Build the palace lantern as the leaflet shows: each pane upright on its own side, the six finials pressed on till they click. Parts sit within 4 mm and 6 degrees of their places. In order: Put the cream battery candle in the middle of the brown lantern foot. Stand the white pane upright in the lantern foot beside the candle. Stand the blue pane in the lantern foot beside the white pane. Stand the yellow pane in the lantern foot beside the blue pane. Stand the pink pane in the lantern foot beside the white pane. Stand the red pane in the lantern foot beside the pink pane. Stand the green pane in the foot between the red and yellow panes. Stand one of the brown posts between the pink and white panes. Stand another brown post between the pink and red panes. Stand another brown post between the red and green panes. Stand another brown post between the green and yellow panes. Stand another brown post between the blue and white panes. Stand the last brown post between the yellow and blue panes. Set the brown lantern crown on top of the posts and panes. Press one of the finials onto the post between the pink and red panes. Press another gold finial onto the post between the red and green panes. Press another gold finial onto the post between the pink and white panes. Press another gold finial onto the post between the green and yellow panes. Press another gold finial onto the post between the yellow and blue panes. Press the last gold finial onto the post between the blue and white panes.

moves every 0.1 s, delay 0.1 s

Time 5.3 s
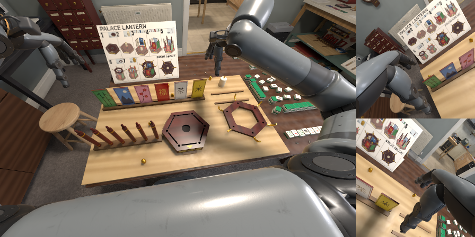C557 R536576368500600499487501599096t517487622i529606624m506607625r482607621e608560292 L412560334500600499514499401096t517513622i529394623m506393625r482393621e373564250 E492558

hold
R500498500 L500498500
R500492500e500492500 L500492500e500492500
R500484500e500484500 L500485500e500484499
R500478500e500478500 L500478499e500478500
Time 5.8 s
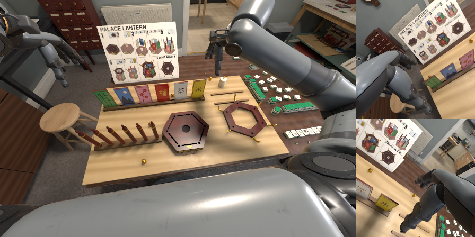C557 R536576368500600499487501599096t517487622i529606624m506607625r482607621e608560292 L412559335500600499514499401096t517513622i529394623m506393625r482393621e373564250 E492558

R500474499e499478501 L500474499e500477502
R500473500e499477501 L500472500e500476503
R500477500e500477500 L500477500e500477501
R500479500e500478500 L500479500e500478500
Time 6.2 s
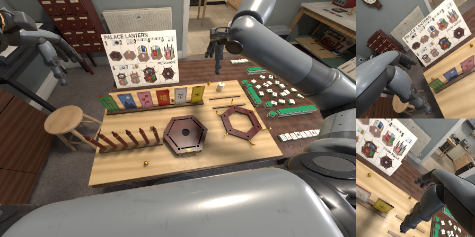C557 R536575368500600499487501599096t517487622i529606624m506607625r482607621e608559293 L412558334500600499514499401096t517513622i529394623m506393625r482393621e373563251 E492558

R500478499e500478500 L500478500e500478500
R500478500e500479500 L500478500e500478500
R500479500e500479500 L500479500e500479500
R500480500e500479500 L500480500e500480499
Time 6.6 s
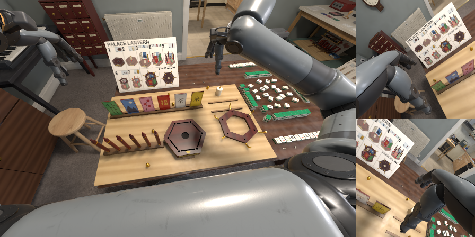C557 R536575368500600499487501599096t517487622i529606624m506607625r482607621e608559293 L412558335500600499514499401096t517513622i529394623m506393625r482393621e373563251 E492558

R500482500e501480499 L500482500e500481498
R500487500e501483498 L500487499e500484497
hold
hold
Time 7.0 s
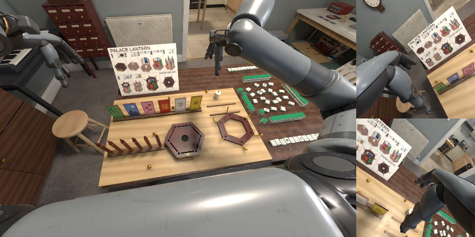C557 R536577368500600499487501599096t517487622i529606623m506607625r482607621e608560293 L412560334500600499514499401096t517513622i529394623m506393625r482393621e373564250 E492558

R500500500
L500499501
hold
B499500500
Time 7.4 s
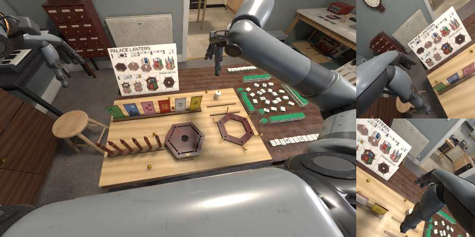C557 R536576368500600499487501599096t517487622i529606623m506607625r482607621e608560292 L412560334500600499514499401096t517513622i529394623m506393625r482393621e373564250 E492558

B491500503
B476500507
B461500512
B451499516
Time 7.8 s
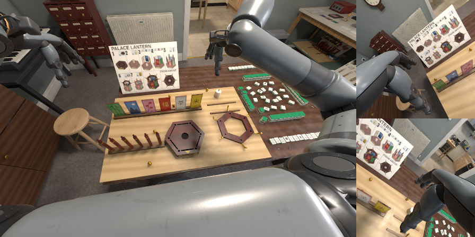C558 R536577367500600498487502599096t517487622i529606623m506607625r482607621e608560290 L412560334500600498514498401096t517513622i529394623m506393625r482393621e373564248 E492558

B446499518
B448499516
B458499511
B472500508
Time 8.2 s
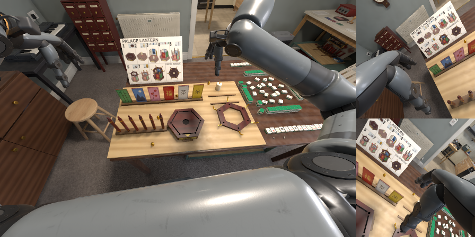C557 R536576368500600500487500599096t517487622i529606623m506607625r482607621e608560294 L412559335500600500514500401096t517513622i529394623m506393625r482393621e373564251 E492558

B487500502
hold
hold
hold
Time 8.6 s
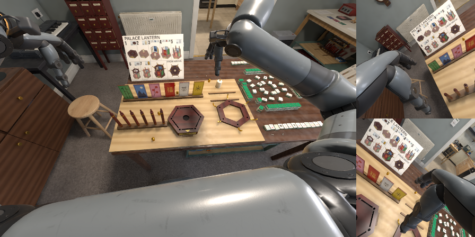C558 R536576368500600499487501599096t517487622i529606623m506607625r482607621e608560292 L412560334500600499514499401096t517513622i529394623m506393625r482393621e373564249 E492558

hold
hold
hold
Lr501508501
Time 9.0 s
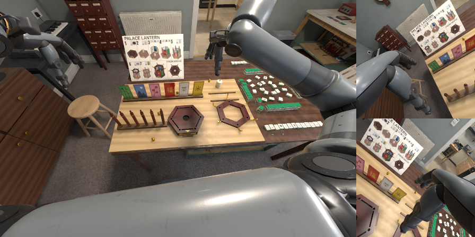C557 R536576368500600499487501599096t517487622i529606623m506607625r482607621e608560293 L412559335500600499514499401096t517513622i529394623m506393625r482393621e373564250 E492558

Lr503537497
Lr505562472
Lr504553453
Lr501525453
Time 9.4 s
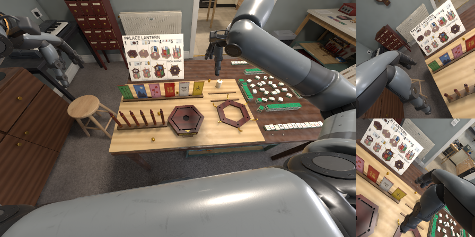C557 R536576368500600499487501599096t517487622i529606623m506607625r482607621e608560293 L412559334500600499514499401096t517513622i529394623m506393625r487455594e373564250 E492558

Lr500505474
Lr500500491
Lr500500497
hold
Rr501492501
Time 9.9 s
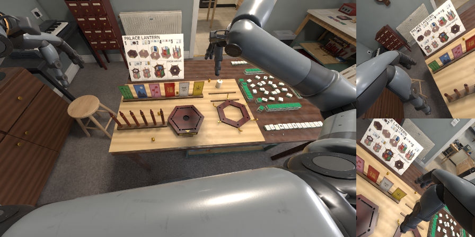C557 R536576368500600499487501599096t517487622i529606623m506607625r482607621e608560292 L412559334500600499514499401096t517513622i529394623m506393625r487460567e373564250 E492558

Rr503463497
Rr505438472
Rr504448451
Rr501475456
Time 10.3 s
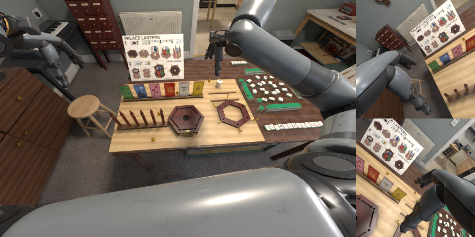C557 R536576368500600499487501599096t517487622i529606623m506607625r487545593e608560292 L412559334500600499514499401096t517513622i529394623m506393625r487460567e373564250 E492558

Rr500495477
hold
Rr500500495
R504505505500501500500t500505502i499495501m500494500 Lt500495502i499505501m500506500
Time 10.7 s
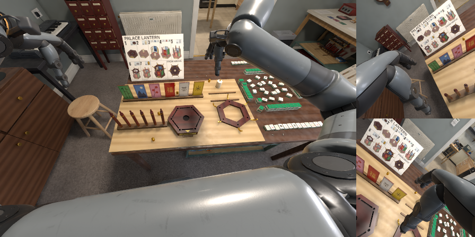C557 R536576368500600499487501599096t517487622i529606623m506607625r487540570e608560292 L412559334500600499514499401096t517513622i529394623m506393625r487460567e373564250 E492558

R510514514500502500500t500511502i499489501m500489500 Lt500489502i499511501m500511500
R516524523500503500500t500511502i499488501m500488500r500500499 Lt500489502i499511501m500512500
R521531530500504500500t500511500i499488500m500488500 Lt500489500i499512500m500512500
R523535533500505500500t500510500i499489500m500488500 Lt500490500i499511500m500512500
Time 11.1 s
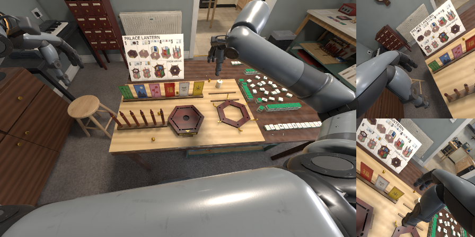C557 R543585377500600499491501600076t517500624i528592625m506593625r487540567e608563292 L412559334500600499514499401077t517500624i528408625m506407625r487460567e373564250 E492558

R524535534501505500500t500509500i500496500m500495500 Lt500491500i499511500m500512500
R524535534501505500500t500504500i500496500m500495500 Lt500489500i499511500m500512500
R524535533501504500500t500503500 Lt500490500i499511500m500512500
R524534533501504500500t500501500i500499500m500498500 Lt500491500i499512500m500512500
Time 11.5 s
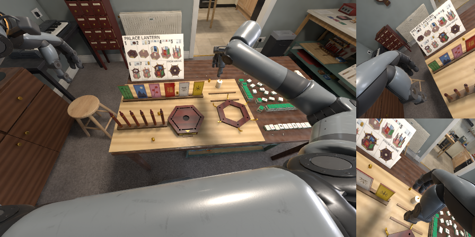C557 R553601391500600499498501600061t517508624i527585625m506585625r487540567e605568293 L412559334500600499514499401049t517488624i526422625m506422625r487460567e373564250 E492558

R524534534501505500500t500509500i500496500m500495500r500500498 Lt500491500i499508500m500510500
R524535534501505500500t500499500i500500499m500499500r500500499 Lt500490500i499506500m500505500
R523534534502505500500t500506500i500496500m500496500r500500499 Lt500498500i500502500m500501500
R524534534502505500500t500498500i500501500m500502500r500500501 Lt500493499i499507499m500506499r500500498
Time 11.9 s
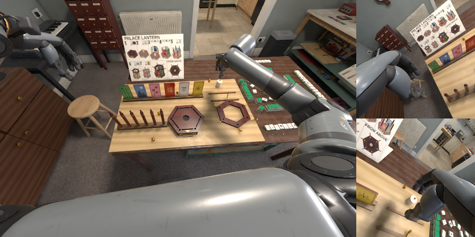C557 R563616405500600499505501600055t517511624i527583624m506582625r487540566e598573298 L412559334500600499514499401030t517478624i525431625m506431625r487460567e373564250 E492558

R524534534501505500500 Lt500498500i500501500m500502500r500500499
R522532532501505500500i500502500 Lt500495499i500502499m500502499
R518527527501504499500 Lt500498500i500498500m500498500r500500501
R513518519
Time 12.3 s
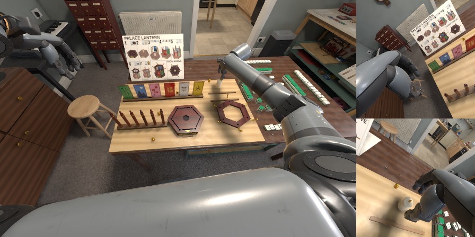C557 R573630418500600499511502599057t517510624i527584625m506584625r487540567e587575306 L412559334500600499514499401023t517474623i525434624m506434624r487460566e373564250 E492558

R505507509502501500500
R501500502
hold
hold
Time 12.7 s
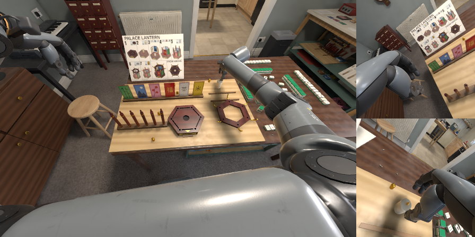C557 R574632420500600500512500599057t517510624i527584625m506584625r487540567e585576307 L412559334500600499514499401024t517473624i525433624m506433624r487460567e373564250 E492558

hold
R499509500
R499518499
R500524499
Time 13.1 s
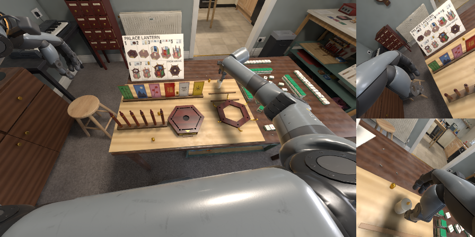C557 R574635420500600500512500599057t517510624i527584625m506584625r487540567e584577307 L412559334500600499514499401024t517473624i525433624m506433624r487460567e373564250 E492558

R500525499500501499500
R500523499
R500517500500500500500t500502500i500497500m500497500
R500510500t500504500i500495500m500495500
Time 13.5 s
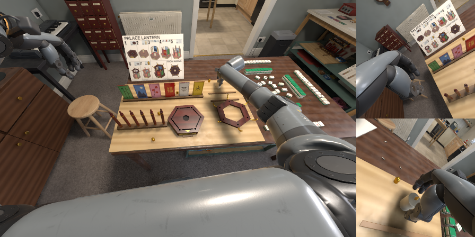C557 R574645420500600500513500599056t517510624i527583625m506584625r487540567e580580307 L412559334500600499514499401024t517473624i525433624m506433624r487460567e373564250 E492558

R500505500m500495500
Rt500503500i500495500m500495500
Rt500503500i500495500m500495500
Rt500504500i500495500m500495500
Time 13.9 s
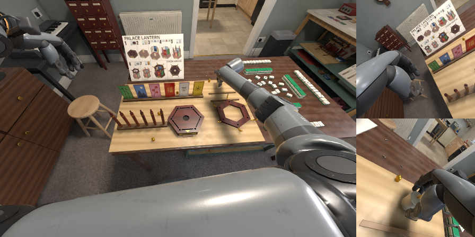C557 R574646420500600500513500599046t517515624i526577625m506577625r487540567e579580308 L412559334500600499514499401024t517473624i525433624m506433624r487460567e373564250 E492558

Rt500504500i500495500m500495500
Rt500505500i500495500m500495500
Rt500505500i500495500m500495500
Rt500505500i500495500m500495500
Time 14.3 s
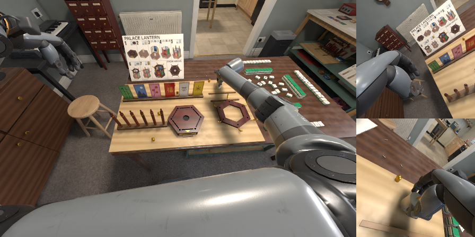C557 R574646420500600500513500599034t517520624i526570625m506571625r487540567e579580308 L412559334500600499514499401024t517473624i525433624m506433624r487460567e373564250 E492558

Rt500501500i500495500m500497500
Rt500505499i500499500m500498499
Rt500511498i500497499m500497498r500500498
Rt501516497i500495499m500495498r500500497
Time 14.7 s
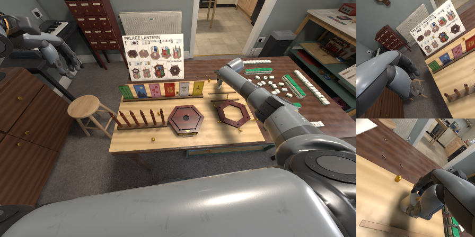C557 R574646420500600500513500599032t517521624i526569625m506570625r487540566e579580308 L412559334500600499514499401024t517473624i525433624m506433624r487460567e373564250 E492558

R500499500i500494498m500494498r500500497
R500493500t501515497i499492498m500492498r500500497
R500487500r500500497e508493500
R500483500r500500497
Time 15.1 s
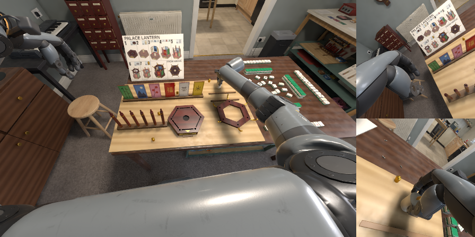C557 R574644420500600500513500599031t516522624i525569625m506570625r487540562e581579307 L412560334500600499514499401024t517473624i525433624m506433624r487460567e373564250 E492558

R500482499
R499488499t502515497r500500497
hold
hold
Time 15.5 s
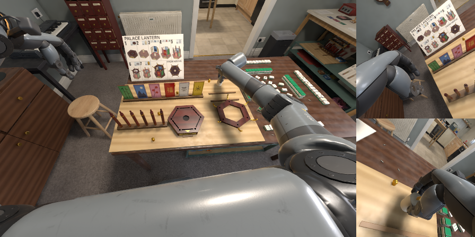C557 R574639420500600500513500599031t517522624i525569625m506569625r487540559e583578307 L412560334500600499514499401024t517473624i525433624m506433624r487460567e373564250 E492558

Rr500501499
R499499498
R492495488
R484491476r500501499
R477488464
